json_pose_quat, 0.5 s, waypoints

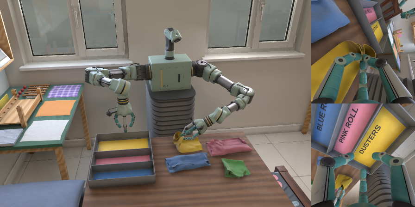R 495 -336 188, 0 0 -100, -100 1 0, 50, tips 0 -33 146, 29 16 147, -28 17 147. L 486 -6 86, -1 -87 -49, -1 -49 87, 3, tips 0 3 147, 10 -7 147, -12 -7 147. Base. Camera 1727 -330 973, -88 12 -47, 14 99 -2
{"right": {"position": [0.495, -0.336, 0.188], "rotation": [0.001, -0.704, 0.710, 0.000], "gripper": 0.050, "thumb": [0.000, -0.033, 0.146], "index": [0.029, 0.016, 0.147], "middle": [-0.028, 0.017, 0.147]}, "left": {"position": [0.486, -0.006, 0.086], "rotation": [0.507, 0.862, -0.004, -0.001], "gripper": 0.003, "thumb": [0.000, 0.003, 0.147], "index": [0.010, -0.007, 0.147], "middle": [-0.012, -0.007, 0.147]}, "base": [0.000, 0.000, 0.000]}

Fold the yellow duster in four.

{"right": {"index": [0.029, 0.017, 0.147]}, "left": {"position": [0.486, 0.024, 0.076], "rotation": [0.578, 0.816, -0.003, -0.003], "gripper": 0.000, "thumb": [0.000, -0.011, 0.139], "index": [-0.005, 0.003, 0.137], "middle": [0.005, 0.003, 0.137]}, "base": [0.000, 0.000, 0.001]}
